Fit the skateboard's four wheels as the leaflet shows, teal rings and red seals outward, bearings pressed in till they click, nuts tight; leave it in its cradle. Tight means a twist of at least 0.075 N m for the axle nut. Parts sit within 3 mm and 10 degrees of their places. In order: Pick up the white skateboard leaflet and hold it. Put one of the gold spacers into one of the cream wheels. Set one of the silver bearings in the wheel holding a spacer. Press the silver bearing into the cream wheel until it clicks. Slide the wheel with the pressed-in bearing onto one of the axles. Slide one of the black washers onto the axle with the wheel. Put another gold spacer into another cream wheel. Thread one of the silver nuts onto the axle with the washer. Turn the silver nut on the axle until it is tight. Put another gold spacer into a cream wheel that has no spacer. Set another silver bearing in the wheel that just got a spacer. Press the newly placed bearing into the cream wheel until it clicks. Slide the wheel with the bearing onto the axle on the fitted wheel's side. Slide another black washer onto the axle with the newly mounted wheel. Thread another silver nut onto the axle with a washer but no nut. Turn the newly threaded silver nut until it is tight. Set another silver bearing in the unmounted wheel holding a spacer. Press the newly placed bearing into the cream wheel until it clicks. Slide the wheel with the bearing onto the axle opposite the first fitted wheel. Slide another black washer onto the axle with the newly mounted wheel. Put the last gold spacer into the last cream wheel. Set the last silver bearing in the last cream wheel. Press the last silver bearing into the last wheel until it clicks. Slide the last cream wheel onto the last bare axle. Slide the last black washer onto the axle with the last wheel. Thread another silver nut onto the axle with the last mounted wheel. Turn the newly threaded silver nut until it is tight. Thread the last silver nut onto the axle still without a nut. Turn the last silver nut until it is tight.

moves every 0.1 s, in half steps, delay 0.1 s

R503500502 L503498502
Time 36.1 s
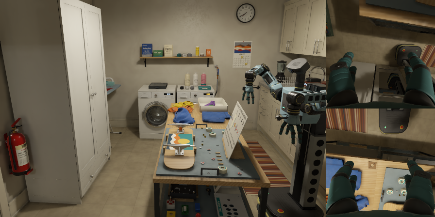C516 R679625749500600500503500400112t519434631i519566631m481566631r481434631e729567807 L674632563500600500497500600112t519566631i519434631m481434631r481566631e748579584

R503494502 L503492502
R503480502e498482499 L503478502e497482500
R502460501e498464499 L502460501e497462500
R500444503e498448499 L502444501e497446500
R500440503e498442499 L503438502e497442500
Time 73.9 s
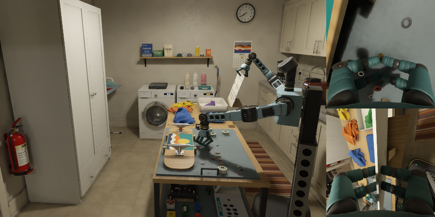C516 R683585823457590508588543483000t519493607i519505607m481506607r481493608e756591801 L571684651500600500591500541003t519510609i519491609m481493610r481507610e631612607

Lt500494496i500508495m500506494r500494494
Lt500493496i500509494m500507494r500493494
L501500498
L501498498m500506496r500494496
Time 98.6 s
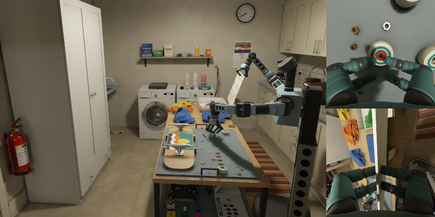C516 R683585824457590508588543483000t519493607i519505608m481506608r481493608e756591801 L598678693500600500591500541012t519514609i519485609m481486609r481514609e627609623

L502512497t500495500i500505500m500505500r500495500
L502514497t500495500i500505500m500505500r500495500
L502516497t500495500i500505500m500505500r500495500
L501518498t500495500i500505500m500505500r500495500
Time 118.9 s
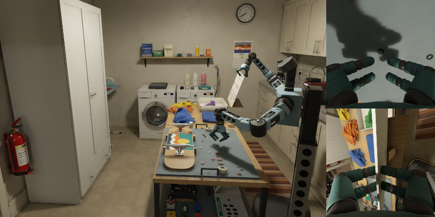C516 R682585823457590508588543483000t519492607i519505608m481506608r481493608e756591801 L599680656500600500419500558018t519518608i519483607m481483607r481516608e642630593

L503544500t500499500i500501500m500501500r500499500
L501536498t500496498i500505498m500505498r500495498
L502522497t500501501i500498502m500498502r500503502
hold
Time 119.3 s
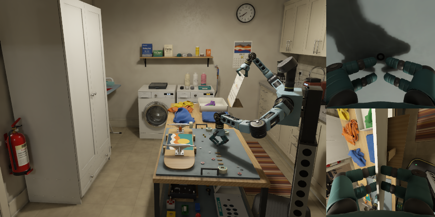C516 R682585823457590508588543483000t519492607i519505608m481506608r481493608e756591801 L599686656500600499419501559013t519515607i519486607m481486606r481513607e642632594

Lt500502502
hold
Li500499501m500499501r500501501
Lt500500501
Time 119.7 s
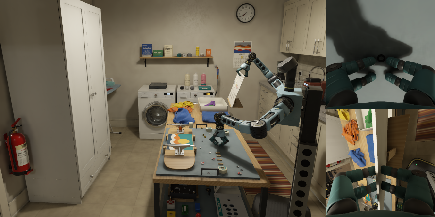C516 R683585823457590508588543483000t519492607i519505608m481506608r481493608e756591801 L599687656500600499419501559018t519517609i519483609m481483608r481517608e643632593

hold
Lt500495501i500505501m500504501r500496501
Lt500495500i500505500
L501502498t500495500i500505500m500505500r500495500
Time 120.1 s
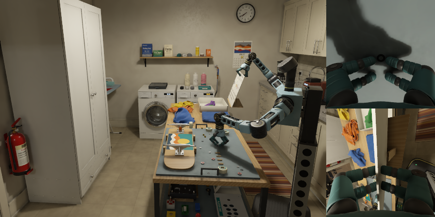C516 R682585823457590508588543483000t519492607i519505608m481506608r481493608e756591801 L599686656500600499419501559012t519514609i519486609m481485609r481515609e643632594

Lt500495500i500505500m500505500r500495500
L501502498t500495500i500505500m500505500r500495500
Lt500495500i500505500m500505500r500495500
Lt500499500i500501500m500505500r500495500
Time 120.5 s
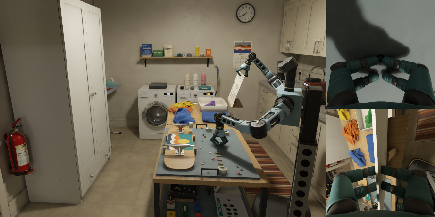C516 R683585823457590508588543483000t519492607i519505608m481506608r481493608e756591801 L599686656500600499419501559005t519510610i519489610m481491609r481509609e643632594

Lt500500499m500505500r500495500
L501502498t500498498i500503498m500501499r500499499
Lt500496497i500505496m500502497r500498497
L501500498i500505497
hold
Lt500496498
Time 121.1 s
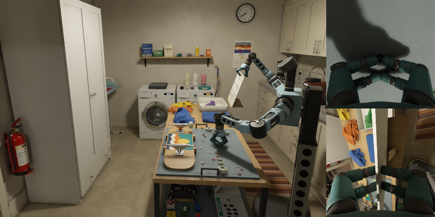C516 R682585823457590508588543483000t519492607i519505608m481506608r481493608e756591801 L599686656500600499419501559005t519510609i519489610m481493608r481506608e642632594

L501502498
hold
hold
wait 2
L502498497
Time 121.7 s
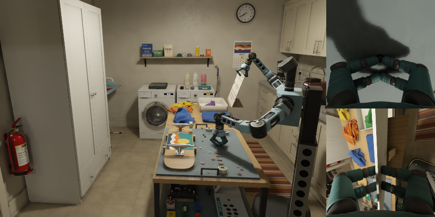C516 R683585823457590508588543483000t519492607i519505608m481506608r481493608e756591801 L599686656500600499419501559005t519510610i519489610m481493607r481506607e642632594

L502494497
L502490497
L501484498
L501480498
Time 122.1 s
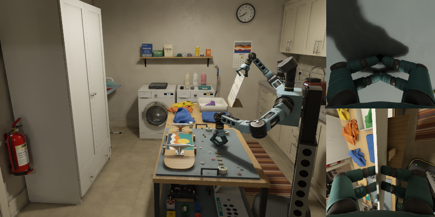C516 R682585823458590508588543483000t519492607i519505608m481506608r481493608e756591801 L599686656500600499419501559005t519509610i519489610m481493607r481506607e643631593

L501476498
L500472503502498504500
L500470507503498507500
L498474516505496514500
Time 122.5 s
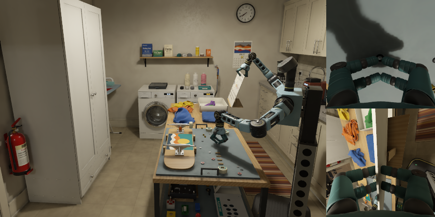C516 R682585823457590508588543483000t519492607i519505608m481506608r481493608e756591801 L599681657499600500419499558005t519509609i519488610m481493607r481506607e642630593

L498480523506496519500
L496484529508496526500
L495484534509496529500
L496484536509496531500
